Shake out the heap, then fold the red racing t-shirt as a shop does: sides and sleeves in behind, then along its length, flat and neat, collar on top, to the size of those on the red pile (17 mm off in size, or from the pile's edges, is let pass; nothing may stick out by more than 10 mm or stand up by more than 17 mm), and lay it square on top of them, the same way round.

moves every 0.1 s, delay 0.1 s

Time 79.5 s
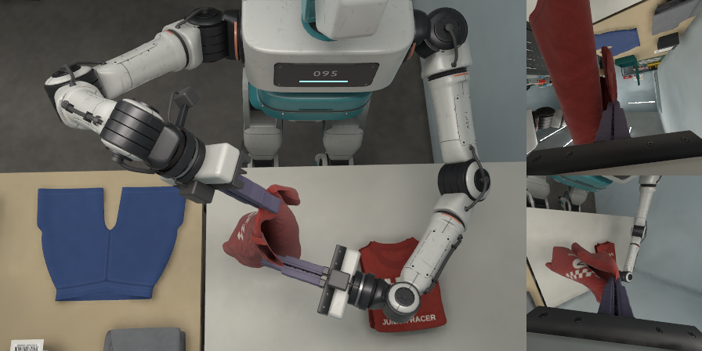C573 R505682293564575482573434483002e421683343 L500733279406512532468500405003e606737319

R496500501496495503500 L508498500498497496500e515493501
R494501501494493505500 L510496501497497495500e518490501
R492501501493492506500e500496503 L512495501496496494500
R491501501493491506500 L513495502496496494500
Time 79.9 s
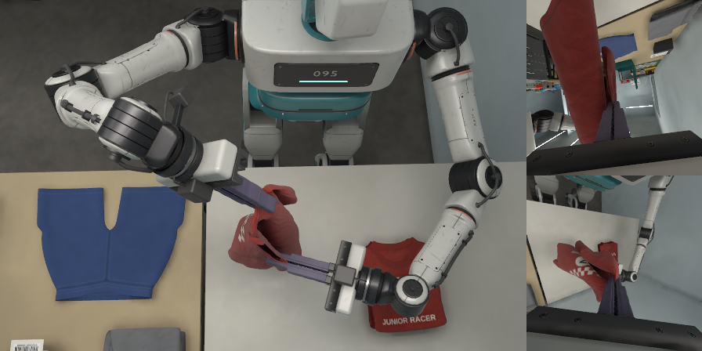C573 R503683293561577482578437495002e421682343 L504731280406519527472498404003e614734320

R491501501492491506500 L514495502496495493500
R491501501492491507500 L513495502496495493500
R491501502492491507500 L513494502495496493500
R492501501492491506500 L513494502495496493500
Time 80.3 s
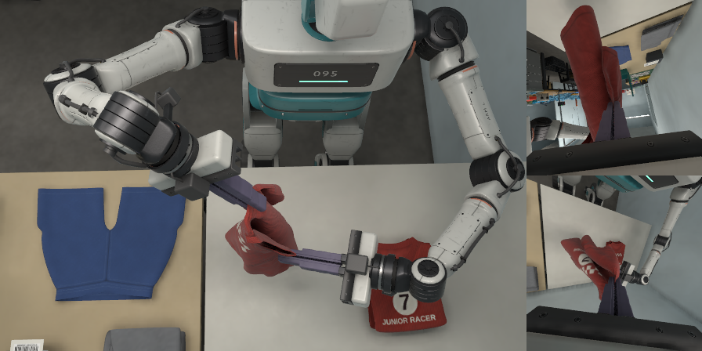C573 R498683294556581481583446513002e421681343 L510729281407531518479494402003e622729322

R492502501492490506500 L512494502496495493500
R492502501492490507500 L511493503496495494500
R492502501492491507500 L511493503496495494500
R492501501493491507500 L510493503496495493500
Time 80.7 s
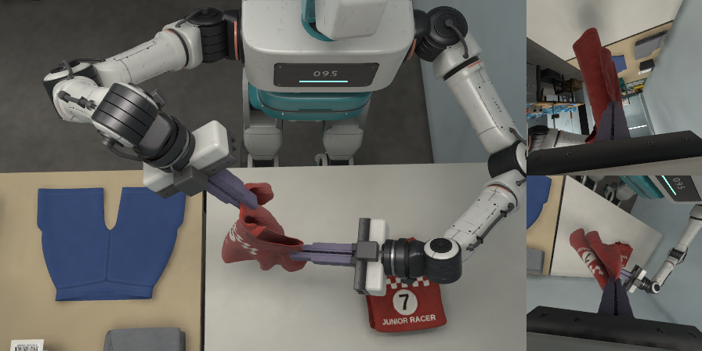C573 R495684294551583478584457532002e421681344 L515726282409541509486489402003e629723324

R492502501493491506500 L509493502495495493500
R492502501492491506500 L509493503495496493500e509480504
R492502501492491506500 L509492503496496493500
R492502501492491507500 L508492503496495493500
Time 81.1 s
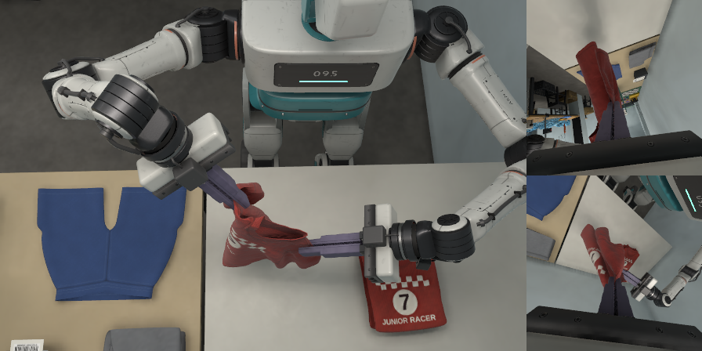C573 R491685295546585475582470548002e420682345 L519723283414551499491484402003e634714326

R493503501492491507500 L507492504496495493500
R493502501492491506500 L506492504496495493500
R493502501492490506500 L505492503496495493500
R493502501492490506500 L504492503495495493500
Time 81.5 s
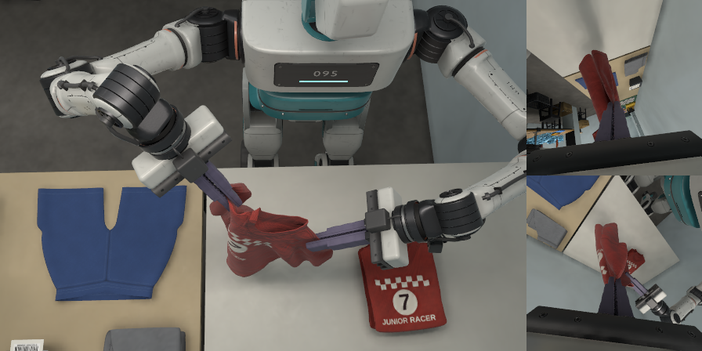C573 R488686295541586471577484562002e419683345 L522719284420559489497478402003e636707328

R493502500492491507500 L504492503495495493500
R493502500493491507500 L504491504496495493500
R493503501493491506500e495501506 L504490505496496493500
R493503501492491506500 L504490505496496493500
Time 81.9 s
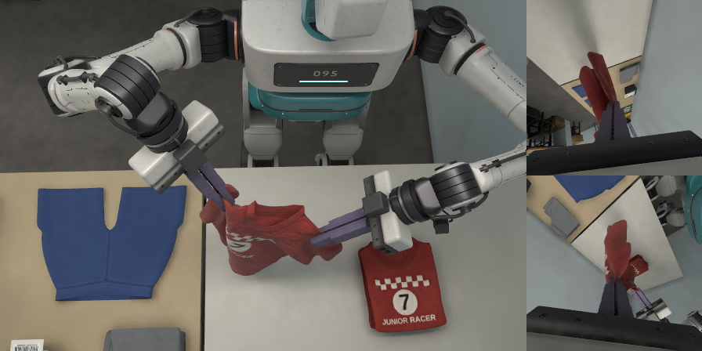C573 R485687295537587466568500574002e417683347 L524715286428566479502471404003e635699329

R493502501492491506500 L503490505496495493500
R494503501492491506500 L503489505495495493500
R494504500492491507500 L503489505495495493500e496478505
R494503500492490507500 L503489506496495493500
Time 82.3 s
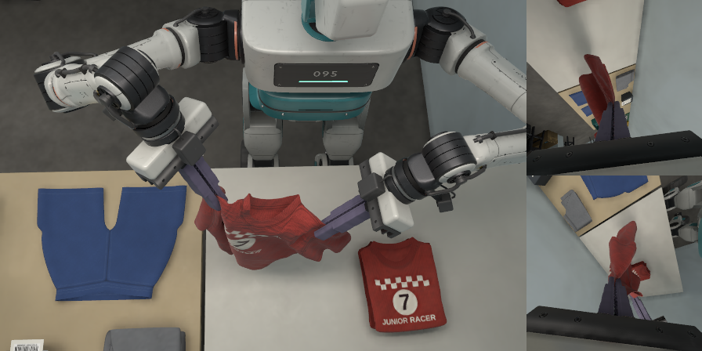C573 R482689296534585460556516581002e414685349 L526711288438572469505464407003e633690331

R494503501492490506500 L503488506496495493500
R493503500492491506500 L503488506495495493500
R493504500493491506500 L502488507495495493500
R494504501493491506500 L503488506496495493500
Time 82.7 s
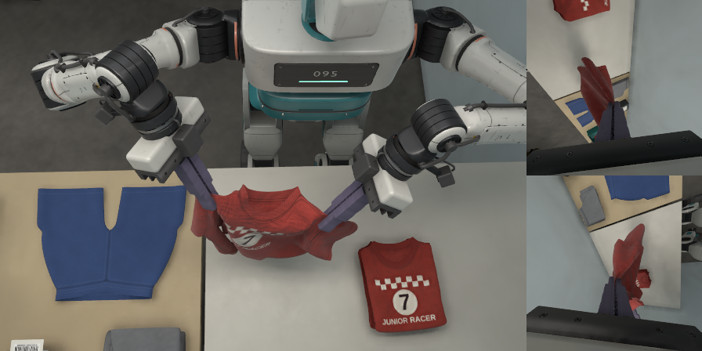C573 R479690296532583455541531586002e411688351 L527706291449575459508457410003e630681332

R494503501492491507500 L502488506496495493500
R494503500492491507500 L501487507496495494500
R495504500492490506500 L501486508496495494500
R495505500492491506500 L501487507496496493500
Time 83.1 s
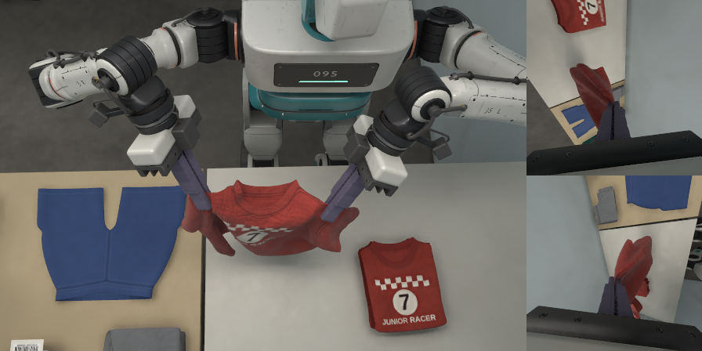C573 R476692296530581449525545586002e408691354 L528700294460577451511451414003e624673335

R495504501493492506500 L501488506496496493500
R496503501495493505500 L501489506496496495500
R497502500496494503500 L500492504497497497500
R498501500497496502500 L500495503498498497500
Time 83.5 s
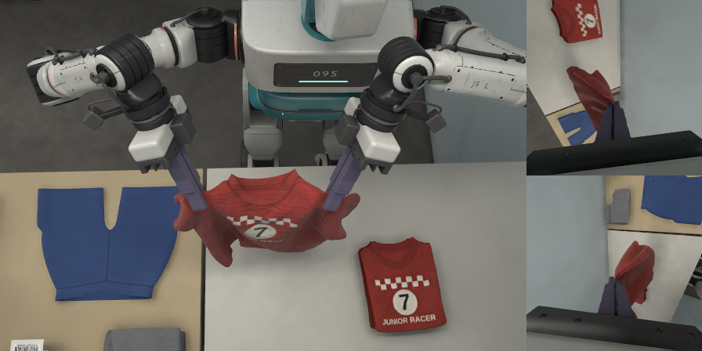C573 R475693296530578445510554583002e406694357 L528695297470577444511445417003e619667337

R499501500 L500497501
R500500500499500501500
hold
hold
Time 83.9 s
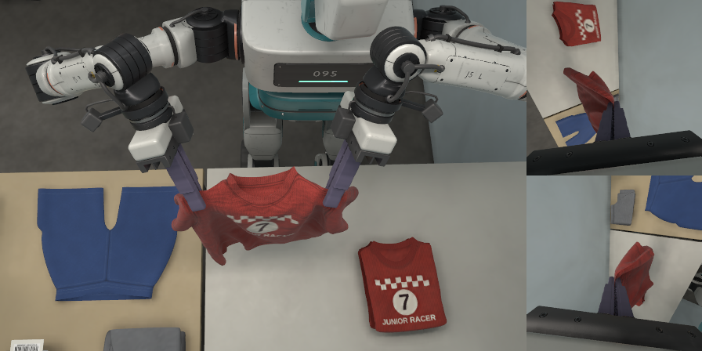C573 R474694296530577444508557582002e406694357 L528694297472577443511444418003e618665337

hold
hold
hold
hold
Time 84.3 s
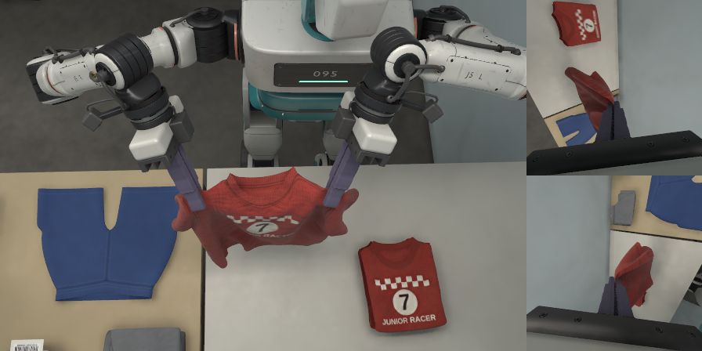C573 R474694296530577444508556582002e406694357 L528694297472577443511444418003e618666337

hold
hold
hold
hold
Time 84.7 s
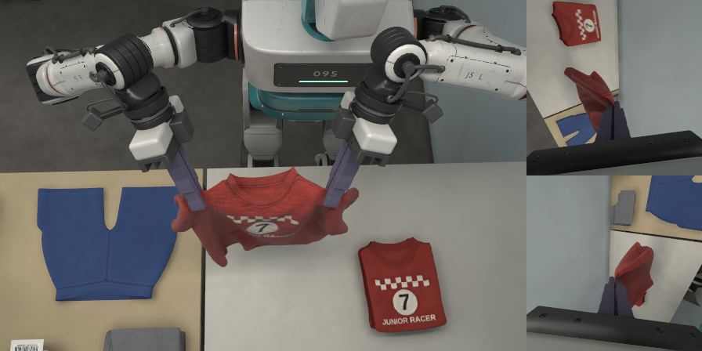C573 R474694296530577444508556582002e406694357 L528694297472577443511444418003e618666337

hold
hold
hold
hold
hold
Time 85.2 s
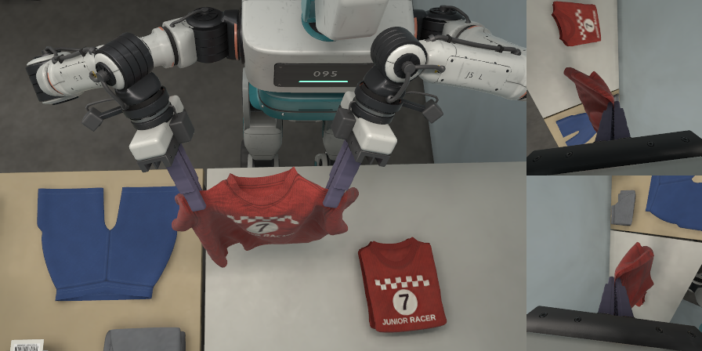C573 R474694296530577444508556582002e406694357 L528694297472577443511444418003e618666337

hold
hold
L500499500
R498495500 L502495500
R496487498 L504488498e502495505
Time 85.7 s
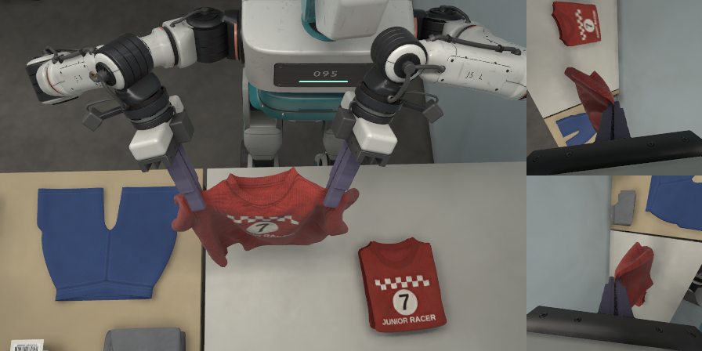C573 R474693296530577444508556582002e406694357 L528693297472577443511444418003e618665337

R497469488 L504469488e495491506
R499462482 L502461483e488490504
R500502503 L500501503e501499501
R499547529499500500500 L499547529e517510499
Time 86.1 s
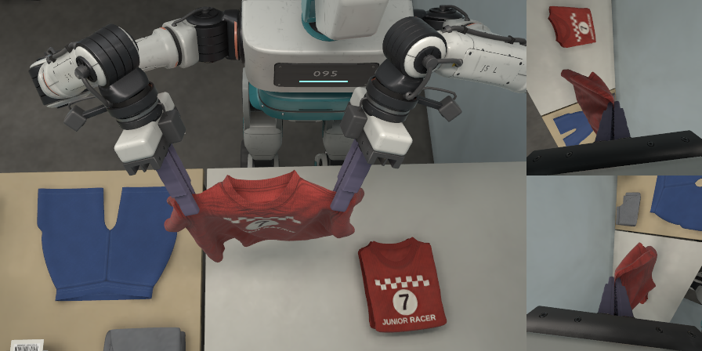C573 R473685293530578445507556583002e409689354 L530685294472578444511444418003e616663339

R498525517 L499525517e510506499
R500468483e516480484 L500467482e489493501
R502464477e520475480 L502464476
R501517507e492508509 L501517507
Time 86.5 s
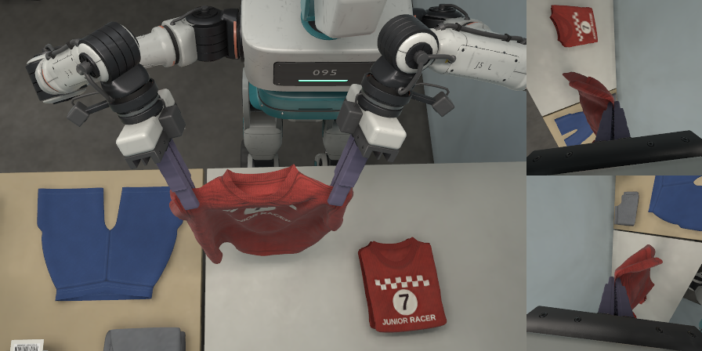C573 R473683292530578445507555583002e410688353 L530683293472578444511445417003e616662339

R498544528 L498544528
R498503505 L499502505
R501456473 L501455472
R503483484 L502483483e493496501
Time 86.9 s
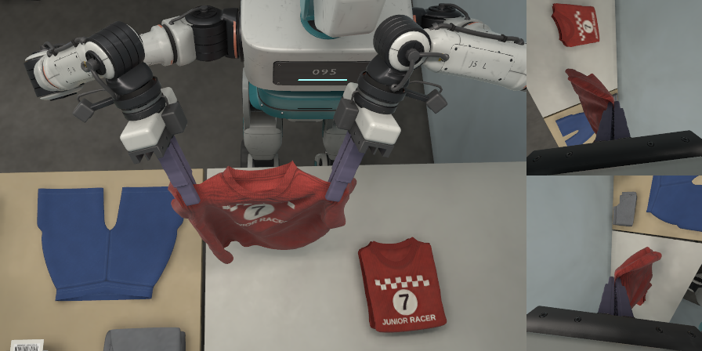C573 R473683293531577444507556582002e410689353 L529684294472578443511444418003e616663339

R500540518e480522522 L500539518e514508500
R497544525 L498543525
R499512505 L499511504
R502495490 L502496490
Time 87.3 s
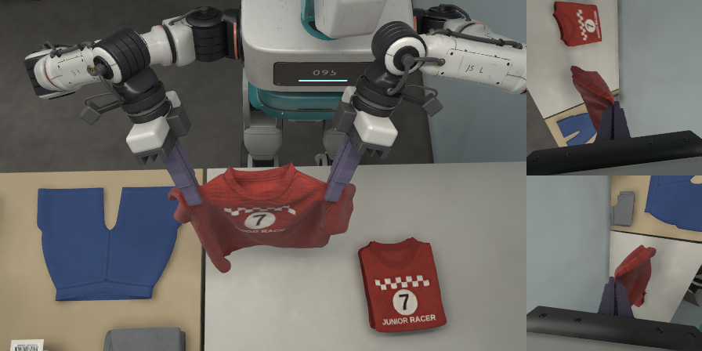C573 R472694298530577443508557582002e404695359 L529694299472577442511443419003e620665338

L502497493
L500498500
hold
hold
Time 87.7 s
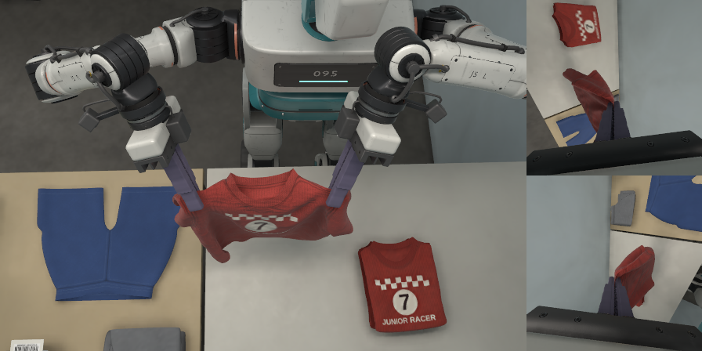C573 R473694296530577444508557582002e405694358 L529694298472577443511443418003e619665338

hold
hold
hold
hold
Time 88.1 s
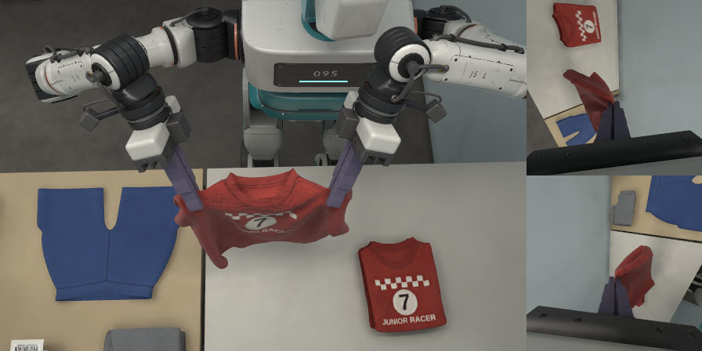C573 R473694296530577444508557582002e405694358 L529694297472577443511444418003e619665338

hold
hold
hold
hold
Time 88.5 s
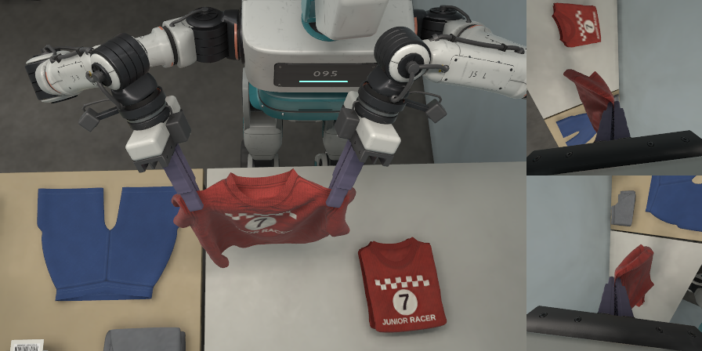C573 R473694296530577444508557582002e405694358 L529694297472577443511444418003e619665338

hold
hold
hold
hold
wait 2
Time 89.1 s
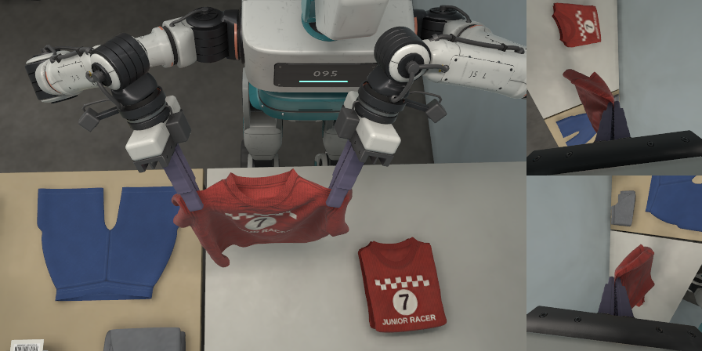C573 R473694296530577444508557582002e405694358 L529694297472577443511444418003e619665338

hold
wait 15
B499500506
B498500518
B496500532
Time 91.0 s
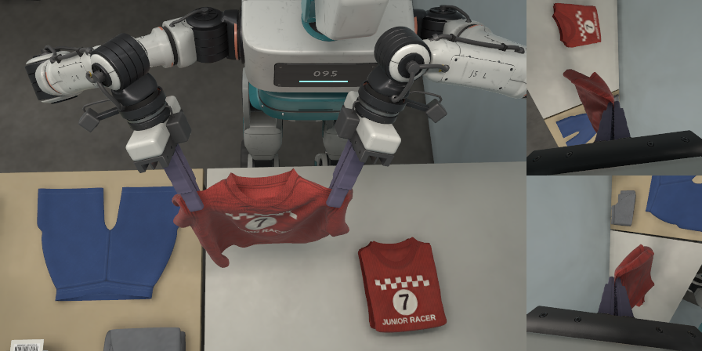C573 R474694296531577444507557582002e406694355 L531694297473577443512444418003e621665340

B494500544
R501500500 L502500500 B493500555
R501500500 B492499563
B492499568
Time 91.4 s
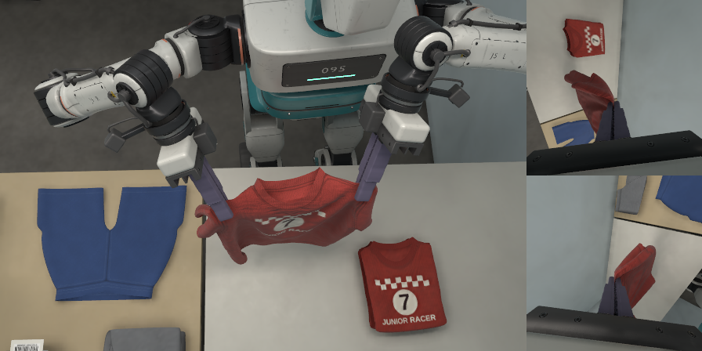C573 R491694291539577450494557582002e416694338 L547694301482577439524443421003e630666359

B491499571
B491500572
B492500569
B493499564
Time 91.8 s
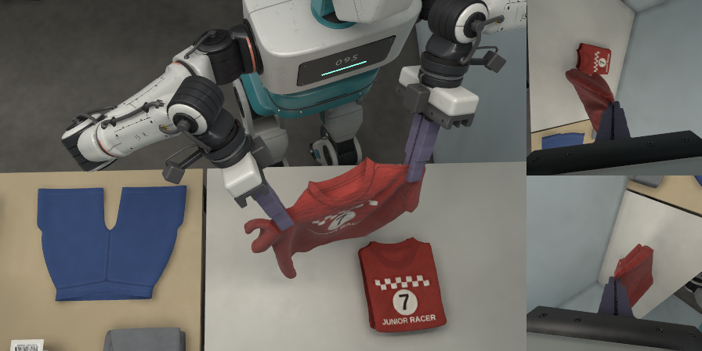C573 R517694289549577459476556579002e433694318 L569694311496577437541443428003e638666386

B493499556
B494500546
B496500535
B497500522
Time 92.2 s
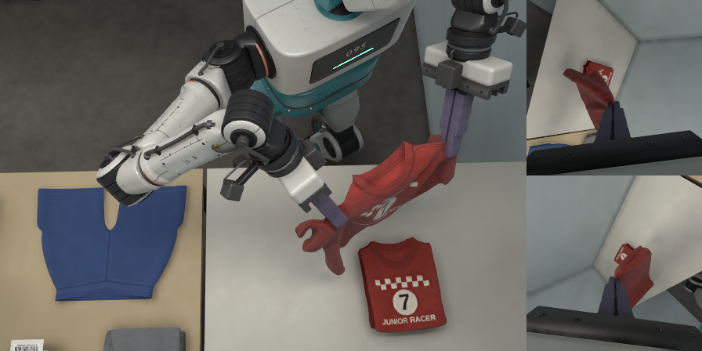C573 R536694291555577468464557574002e447694307 L583694321506577437552443436003e639666404

R499500499 L499500499 B498500509
L498500499 B492500501
B479500499
R498499502 B464500499
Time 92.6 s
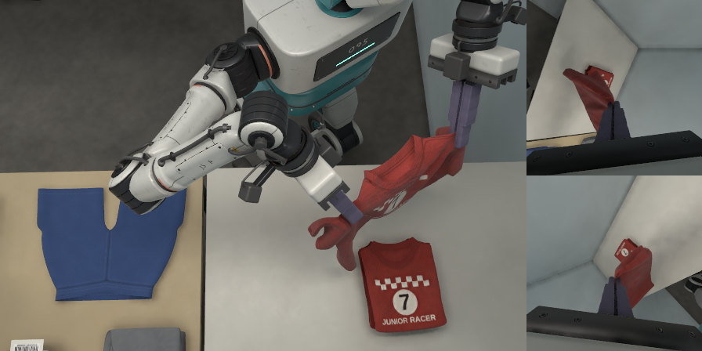C573 R538694292556577470462556573002e446694310 L584694324508578437554444437003e637665409

B452500500
B445500501
B443500501
B445500500
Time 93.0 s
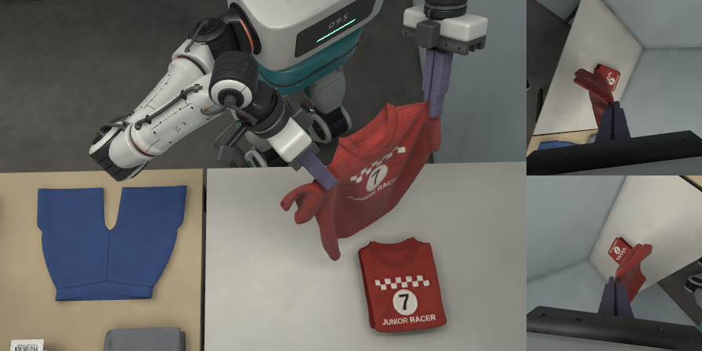C573 R526694311556577469462557573002e433694329 L572694343508577437553443437003e624665429

B452500500
B462500500
B475500500
B489500500
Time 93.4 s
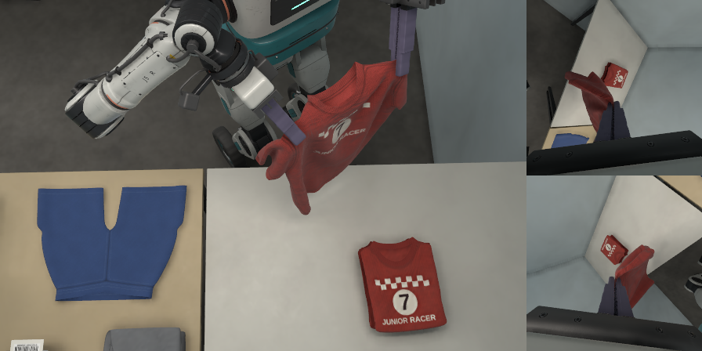C573 R514693329556577469462557573002e424694344 L561693360508577437553443437003e614665444

B498500494
B500500482
B498500468
R497499501 L497499501 B494500455
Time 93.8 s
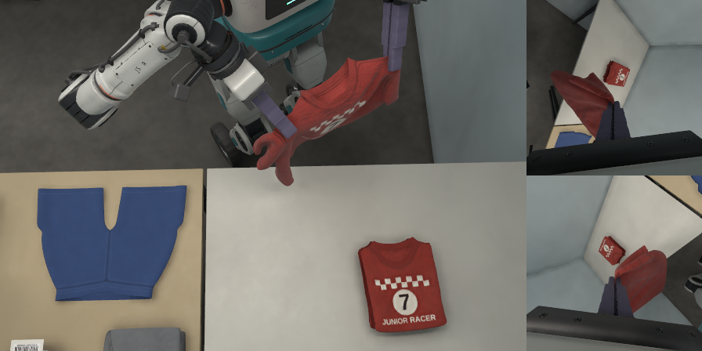C573 R510694329554577467464556575002e418694349 L558694359505577437551444435003e614666439

B492500444
B491501437
B491501432
R500500500 B491501429
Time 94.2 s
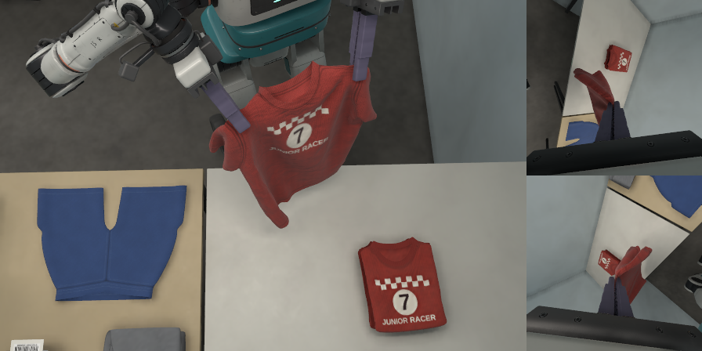C573 R485694334548577458478557580002e398695371 L538694354494577437539444427003e607665422

B491500429
L499500500500501500500 B492500432
B493500438
B494501447
